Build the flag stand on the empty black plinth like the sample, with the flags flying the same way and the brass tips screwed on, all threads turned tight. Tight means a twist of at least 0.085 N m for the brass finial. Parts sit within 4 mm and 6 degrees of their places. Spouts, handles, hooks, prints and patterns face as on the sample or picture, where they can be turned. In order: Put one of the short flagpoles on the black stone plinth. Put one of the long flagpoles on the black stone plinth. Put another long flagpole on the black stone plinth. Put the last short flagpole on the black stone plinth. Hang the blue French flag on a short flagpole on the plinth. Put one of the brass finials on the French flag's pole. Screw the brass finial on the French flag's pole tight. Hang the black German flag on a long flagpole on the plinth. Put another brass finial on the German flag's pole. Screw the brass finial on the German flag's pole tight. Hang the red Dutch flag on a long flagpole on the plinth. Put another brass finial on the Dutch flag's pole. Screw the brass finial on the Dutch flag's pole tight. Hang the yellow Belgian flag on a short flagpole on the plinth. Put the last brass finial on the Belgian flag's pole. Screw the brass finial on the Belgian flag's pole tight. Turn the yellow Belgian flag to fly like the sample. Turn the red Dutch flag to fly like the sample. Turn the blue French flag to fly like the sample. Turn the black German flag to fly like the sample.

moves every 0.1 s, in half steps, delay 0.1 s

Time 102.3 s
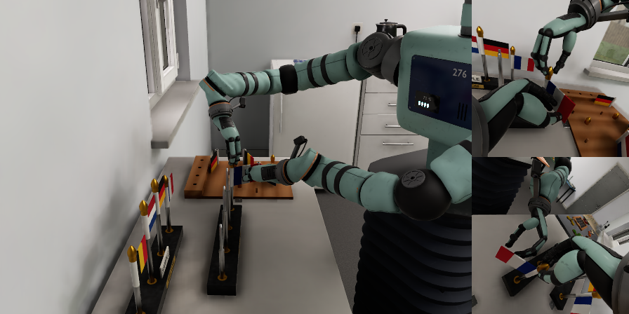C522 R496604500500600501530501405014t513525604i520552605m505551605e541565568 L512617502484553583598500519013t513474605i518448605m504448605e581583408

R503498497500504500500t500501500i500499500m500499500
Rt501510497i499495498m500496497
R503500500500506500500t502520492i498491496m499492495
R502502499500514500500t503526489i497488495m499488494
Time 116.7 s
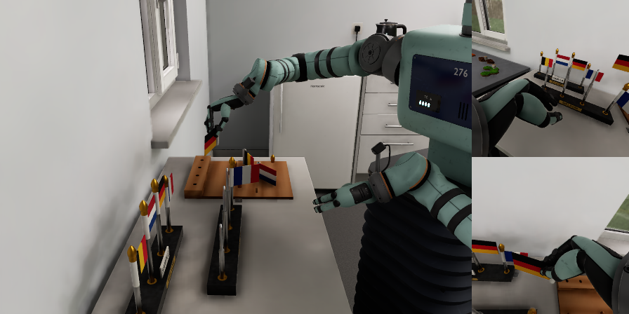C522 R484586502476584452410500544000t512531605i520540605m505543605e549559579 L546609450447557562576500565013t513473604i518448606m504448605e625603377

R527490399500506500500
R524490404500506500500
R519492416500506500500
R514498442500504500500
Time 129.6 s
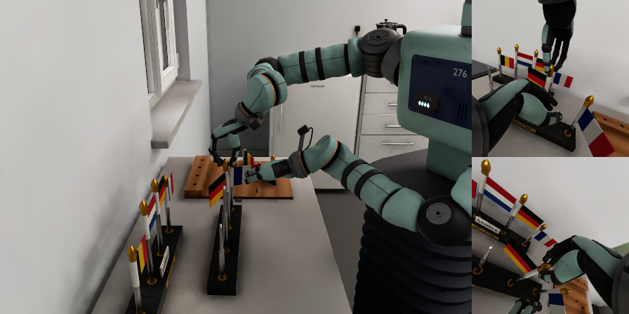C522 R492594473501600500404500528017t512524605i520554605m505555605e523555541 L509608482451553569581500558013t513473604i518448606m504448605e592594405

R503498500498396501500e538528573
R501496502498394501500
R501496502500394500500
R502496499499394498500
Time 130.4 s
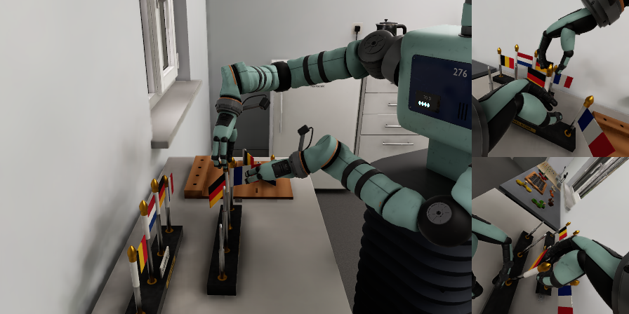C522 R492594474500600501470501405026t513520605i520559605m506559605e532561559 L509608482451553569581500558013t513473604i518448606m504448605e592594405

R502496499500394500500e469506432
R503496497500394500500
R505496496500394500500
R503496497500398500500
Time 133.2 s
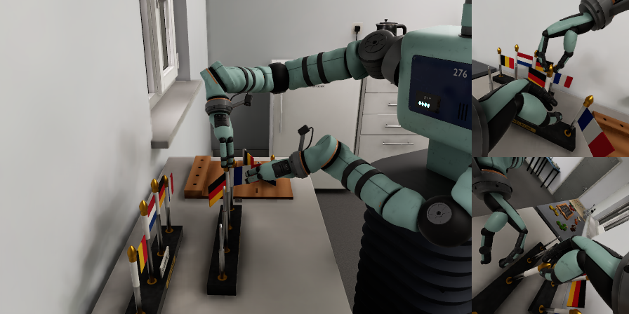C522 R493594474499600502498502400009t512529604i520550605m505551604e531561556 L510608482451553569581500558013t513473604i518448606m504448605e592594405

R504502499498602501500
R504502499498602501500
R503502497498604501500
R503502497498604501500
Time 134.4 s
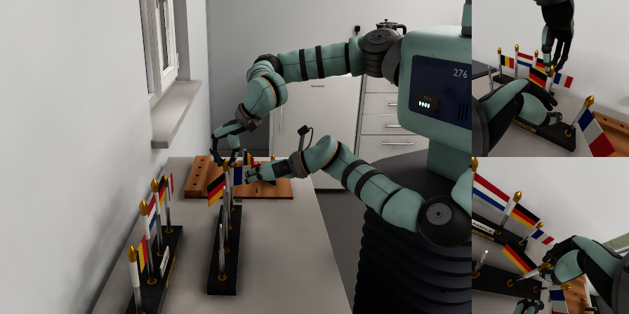C522 R492595474499600500409499542012t512527604i520551605m506552604e522552538 L509608482451553569581500558013t513473604i518448606m504448605e592594405

R503494495502462499500t501495500i500506500m500506500e514536522
R503496497502432499500t501494500i500506500
R503498500500408500500i500504500
R503496500500396500500
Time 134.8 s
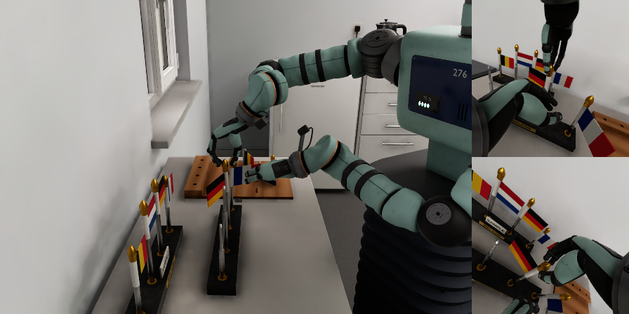C522 R492594473500600501401500513021t512523604i520557605m506558604e525558544 L509608482451553569581500558013t513473604i518448606m504448605e592594405

R503496500500394500500
R502496499500394500500m500500501
R502496499499394498500t500499501
R502496499499394498500
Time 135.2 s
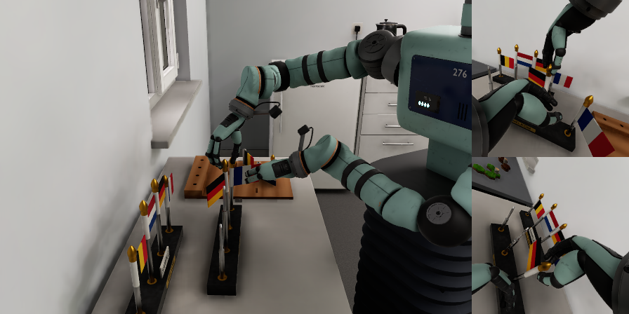C522 R492594473500600502421501438025t513521604i520559605m506559605e531560558 L509608482451553569581500558013t513473604i518448606m504448605e592594405

R502496499499394498500
R502498499499394498500
R500496497499394498500
R500496497499394498500
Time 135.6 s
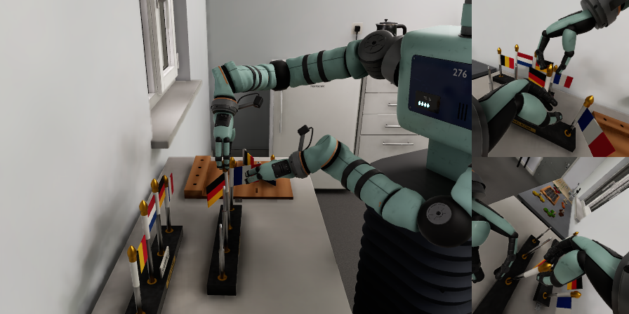C522 R492594474500600502490501400026t512520605i520559605m506559605e531560557 L509608482451553569581500558013t513473604i518448606m504448605e592594405

R503496497500394500500
R506496498500394500500
R503494497503398500500
R503496497503414500500
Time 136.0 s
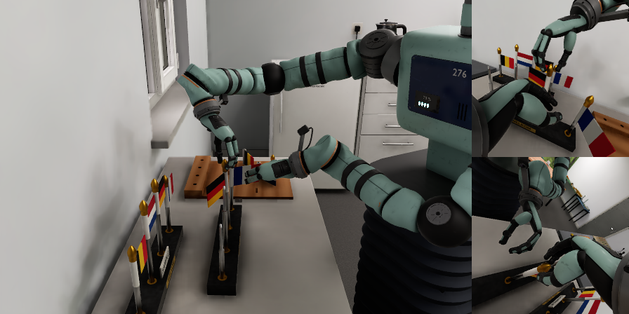C522 R492594473500600500558500418026t512520605i520559605m506559605e524558541 L509608482451553569581500558013t513473604i518448606m504448605e592594405

R504496499501436502500
R503496500501464502500
hold
hold
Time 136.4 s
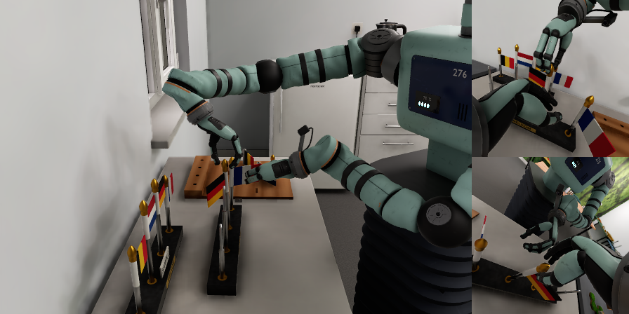C522 R492594473500600500594500465026t512520605i520559605m506559605e521554529 L509608482451553569581500558013t513473604i518448606m504448605e592594405

hold
Rt500504500i500498501m500497500
Rt500507500i500493501m500495500
Ri500495500m500494500
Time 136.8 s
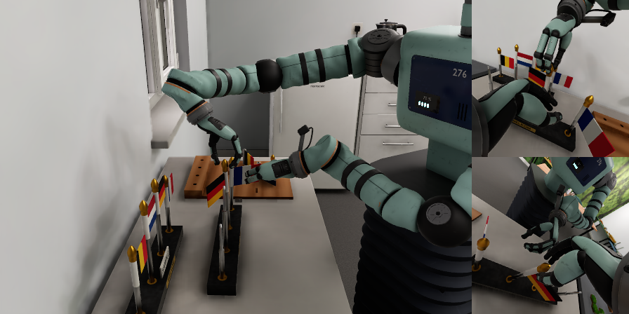C522 R492594473500600500594501465025t512521605i520558605m506558605e521554529 L509608482451553569581500558013t513473604i518448606m504448605e592594405

R504496499500502500500t500506500i500493500m500494500
Rt500502499i500497499m500499499
R503498500500504500500t501507498i499495499m500497499
R502500499500508500500t501513496i498493498m499495498
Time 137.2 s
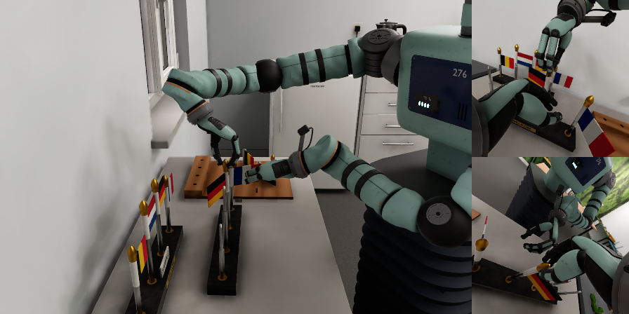C522 R492594473500600500593500464012t513527605i521552606m506552605e521554529 L509608482451553569581500558013t513473604i518448606m504448605e592594405

R503500500500516500500t502518494i498491497m499492497
R506500500500534500500i498491497
R504500502501556502500i498490497
R505502503501580502500
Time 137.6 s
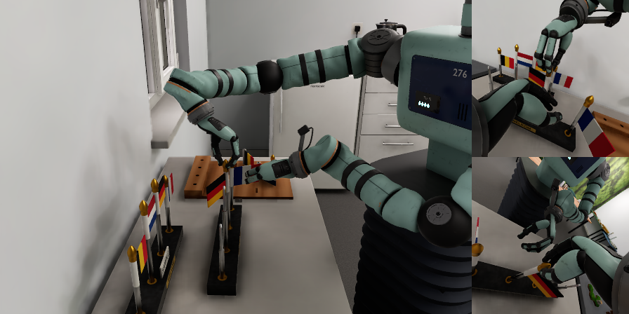C522 R492594473500600500587500451009t512529604i520551605m505551605e521556532 L509608482451553569581500558013t513473604i518448606m504448605e592594405

R505502503498596501500t503515495i499491497e531530581
R503502503498602501500t503514495m500494498
R501502502498604501500t503513495i499492497
R503502500498604501500t503512496i498493498m500495498e533504564
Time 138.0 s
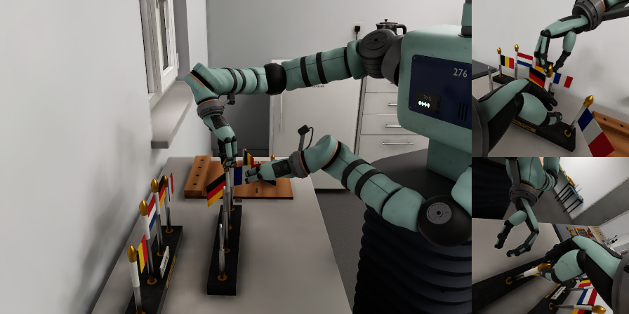C522 R493594474499600501537501407008t512529604i520550606m505551605e527560549 L510607482451553569581500558013t513473604i518448606m504448605e592594405

R503502500498602501500
R502502499498604501500
R503502497498604501500e506494513
R504502499498604501500
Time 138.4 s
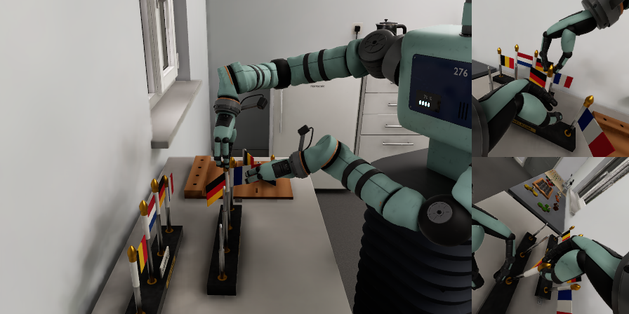C522 R492595474500600502460501408009t512529604i520550606m505551605e532558560 L510608482451553569581500558013t513473604i518448606m504448605e592594405

R503502500498604501500
R502502499498604501500
R503502497500604500500
R503502497501604502500
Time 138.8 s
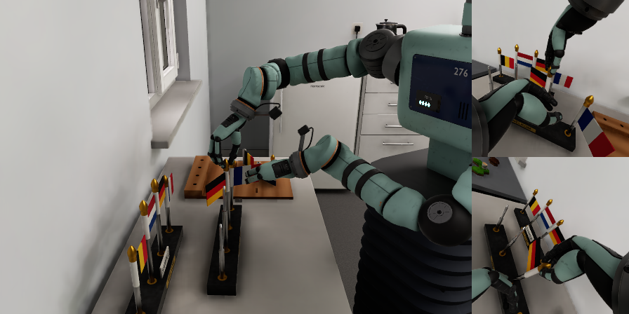C522 R493595474500600500407500464009t512529604i520550606m505551605e530558555 L510608482451553569581500558013t513473604i518448606m504448605e592594405

R502502499503600503500t502509498i499494498m500497499
R502502499503576503500t501503499i500498499m500499499
R502500499501550502500t500499500i500501500m500501500
R502498499500524500500t500499500i500502500m500501500
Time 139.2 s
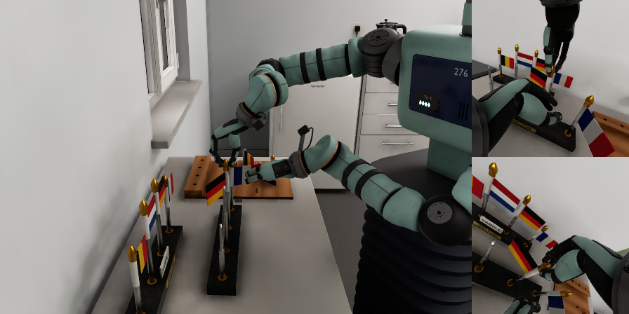C522 R493595474500600500405500532010t512528604i520550606m505551605e523555540 L509608482451553569581500558013t513473604i518448606m504448605e592594405

R502496499500504500500t500499500i500502500m500502500
R502494499501482502500t500498500i500503500m500503500
R502494496501462502500t501494500i500507500m500506500
R503496497502434499500t501494500m500506501
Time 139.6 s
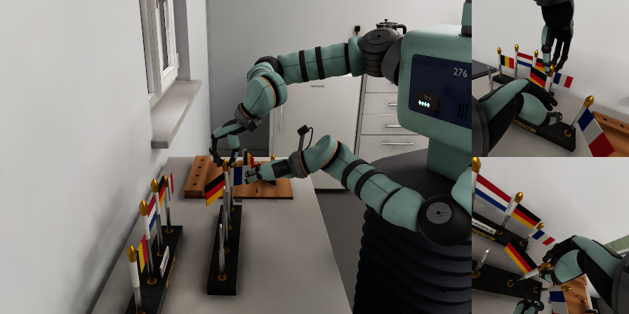C522 R492595474500600500408500539013t511527604i520553606m505553605e523554539 L509608482451553569581500558013t513473604i518448606m504448605e592594405

R504496499500408497500m500503501
R503496500500396500500
R501496502498394501500
R502496499500392500500e528504552
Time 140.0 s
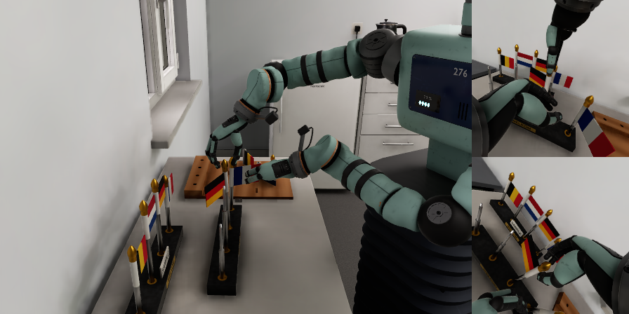C522 R492594473500600501403501475025t512521604i520559606m505558605e528559552 L509608482451553569581500558013t513473604i518448606m504448605e592594405

R502496499500394500500
R502498499499394498500i500499500
R500496500499396498500
R500496500499396498500e486514468
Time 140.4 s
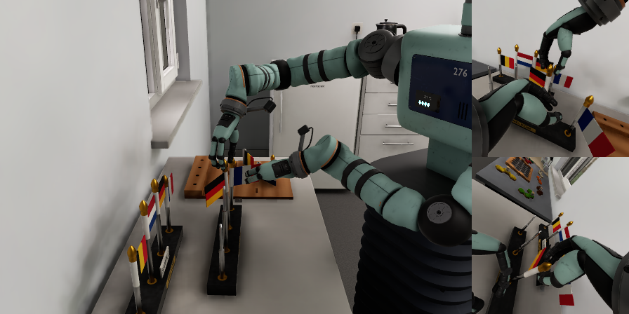C522 R492594473499600502452501412025t512521604i520559606m505558605e532559560 L509608482451553569581500558013t513473604i518448606m504448605e592594405

R502496499499394498500
R502496496499394498500
R502496496500394500500
R503496497501394502500
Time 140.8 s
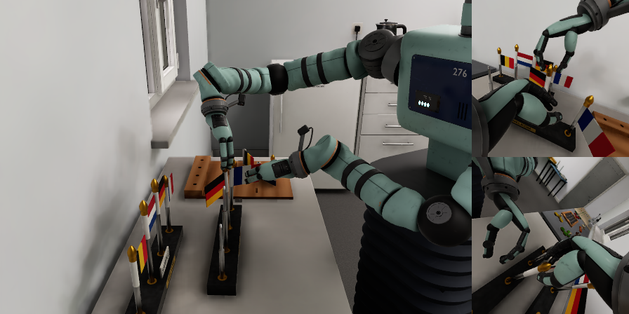C522 R492594473500600500530500405025t512521604i520558606m505558605e528561550 L509608482451553569581500558013t513473604i518448606m504448605e592594405

R504496499503396500500
R504494499503412500500
R502494499501436502500
R503496500501466502500
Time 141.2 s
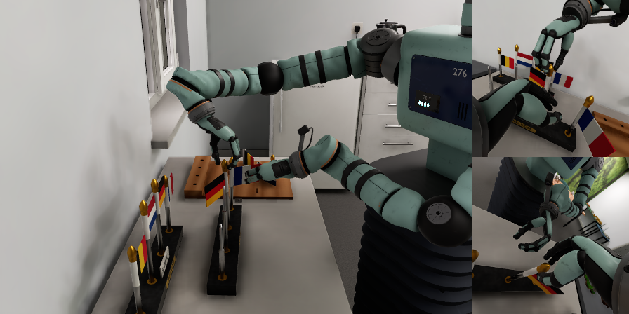C522 R492594473500600500587500451025t512520604i520558606m505558605e522556532 L509608482451553569581500558013t513473604i518448606m504448605e592594405

R503498500503490500500
hold
hold
R504496499500500500500t500503500i500496500m500497500
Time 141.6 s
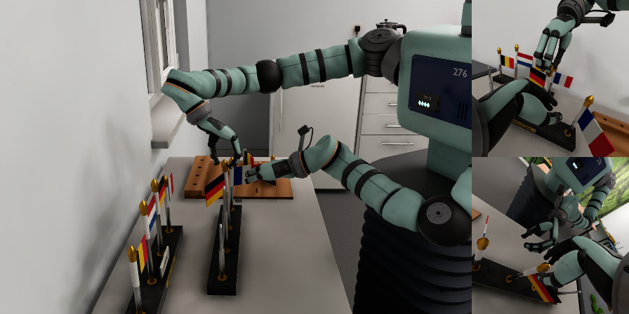C522 R492594473500600500594500465025t512520604i520558606m505558605e521554528 L509608482451553569581500558013t513473604i518448606m504448605e592594405

Rt500505500i500494500m500495500
Ri500493500m500495500
Rt500504500i500494500m500494500
R503498500500502500500t500504500
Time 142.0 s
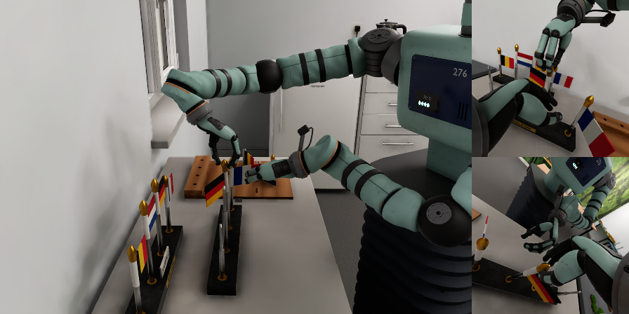C522 R492594473500600500594500465016t512524604i520553606m505554606e521554528 L509608482451553569581500558013t513473604i518448606m504448605e592594405

R503498500500504500500t500504500
R504500499500508503500t501503499i499496499m500498499
R504502499500514503500t501510497i498493498m500495498
R504500502500534500500t502514495i498491497m500493497
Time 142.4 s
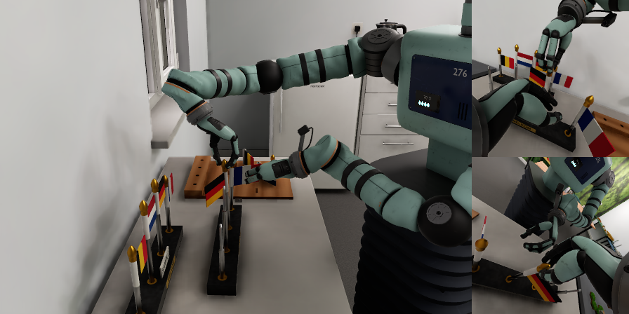C522 R492594473499600500592501462011t512526605i520550606m505550606e521555529 L509608482451553569581500558013t513473604i518448606m504448605e592594405

R505500503500558500500i499493497m500495497
R505502503500580500500i499491497m500494497
R505502503500596500500
R504500502498602501500t503515495i498491497m500493497e534528578
